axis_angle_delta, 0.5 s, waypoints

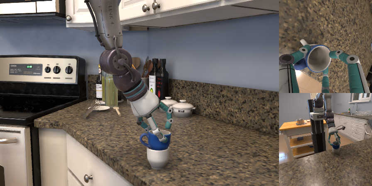R 541 -39 103, 59 -5 -81, 29 -92 27, 50, tips 0 -43 123, 14 8 119, -31 18 123. Camera 108 -636 306, 51 85 -14, 86 -52 0

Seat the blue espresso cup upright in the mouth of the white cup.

position: 0.0 0.0 -0.1; rotation: -0.86 -0.03 -0.51 0.1; gripper: 9.3; thumb: 0.0 -1.5 0.0; index: 2.8 1.6 0.4; middle: -1.6 0.9 0.0
